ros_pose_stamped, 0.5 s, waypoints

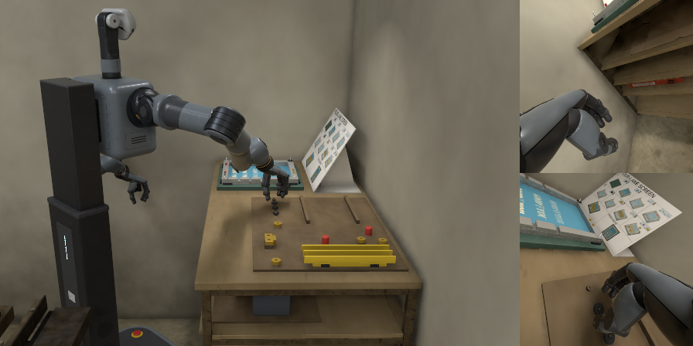R 469 -360 928, 0 0 -100, 99 -13 0, 43, tips 17 17 123, 26 76 125, 6 77 125, -13 40 67. L 290 261 788, 1 0 -100, -100 0 -1, 30, tips 17 -24 124, 26 -70 125, 6 -70 125, -13 -41 66. Base. Camera -865 -1546 1597, 69 65 -31, 69 -72 1
right_pose: {position: {x: 0.4689, y: -0.3595, z: 0.9277}, orientation: {x: 0.753, y: 0.658, z: -0.001, w: 0.001}}
right_gripper: {position: 0.0427}
right_thumb: {thumb_x: 0.0166, thumb_y: 0.0174, thumb_z: 0.1233}
right_index: {index_x: 0.0262, index_y: 0.0763, index_z: 0.1247}
right_middle: {middle_x: 0.0056, middle_y: 0.0769, middle_z: 0.1250}
right_ring: {ring_x: -0.0131, ring_y: 0.0404, ring_z: 0.0668}
left_pose: {position: {x: 0.2899, y: 0.2613, z: 0.7877}, orientation: {x: -0.707, y: 0.707, z: -0.002, w: 0.002}}
left_gripper: {position: 0.0298}
left_thumb: {thumb_x: 0.0165, thumb_y: -0.0237, thumb_z: 0.1238}
left_index: {index_x: 0.0256, index_y: -0.0701, index_z: 0.1249}
left_middle: {middle_x: 0.0056, middle_y: -0.0699, middle_z: 0.1249}
left_ring: {ring_x: -0.0131, ring_y: -0.0406, ring_z: 0.0665}
base: {forward: 0.0000, left: 0.0000, turn_left: 0.000}

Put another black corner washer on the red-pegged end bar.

right_pose: {position: {x: 0.4674, y: -0.3609, z: 0.9117}, orientation: {x: 0.754, y: 0.657, z: 0.001, w: -0.002}}
right_gripper: {position: 0.0180}
right_thumb: {thumb_x: 0.0167, thumb_y: 0.0303, thumb_z: 0.1234}
right_index: {index_x: 0.0251, index_y: 0.0632, index_z: 0.1247}
right_middle: {middle_x: 0.0056, middle_y: 0.0628, middle_z: 0.1250}
right_ring: {ring_x: -0.0132, ring_y: 0.0404, ring_z: 0.0666}
left_pose: {position: {x: 0.2902, y: 0.2612, z: 0.7884}, orientation: {x: -0.705, y: 0.710, z: -0.001, w: 0.001}}
left_gripper: {position: 0.0292}
left_thumb: {thumb_x: 0.0166, thumb_y: -0.0235, thumb_z: 0.1238}
left_index: {index_x: 0.0254, index_y: -0.0692, index_z: 0.1248}
left_middle: {middle_x: 0.0056, middle_y: -0.0698, middle_z: 0.1244}
left_ring: {ring_x: -0.0134, ring_y: -0.0407, ring_z: 0.0660}
base: {forward: 0.0000, left: 0.0000, turn_left: 0.001}
